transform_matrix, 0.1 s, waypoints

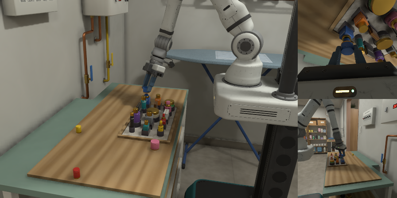R 480 -29 119, 27 27 -92, -70 72 0, 32. Base. Camera 237 1168 544, 18 -91 -37, -98 -20 2
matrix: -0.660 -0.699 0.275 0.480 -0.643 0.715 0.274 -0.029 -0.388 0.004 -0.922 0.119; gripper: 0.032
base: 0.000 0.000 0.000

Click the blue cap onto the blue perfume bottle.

matrix: -0.656 -0.698 0.285 0.481 -0.639 0.716 0.281 -0.029 -0.400 0.002 -0.916 0.119; gripper: 0.000
base: -0.001 0.000 0.001
